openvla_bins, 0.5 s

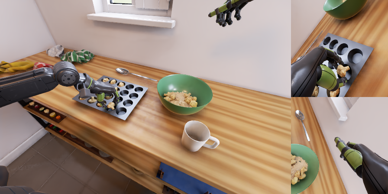R 288 -233 410, 1 75 67, -25 -64 72, 0, tips 64 96 80, 23 81 105, 5 84 111, -13 78 105, -32 69 91. L -164 35 553, 0 75 67, -79 41 -46, 29, tips 15 -24 125, 24 -70 126, 5 -67 125, -10 -43 56, -22 -41 51. Base. Head 15 42. Camera 436, 0 -74 -67

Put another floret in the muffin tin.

128 128 128 128 128 128 0 128 128 128 128 128 128 128 128 128 128 128 128 128 128 128 130 120 122 128 128 127 105 128 129 128 128 127 128 128 125 129 128 130 135 128 129 133 128 128 128 128 128
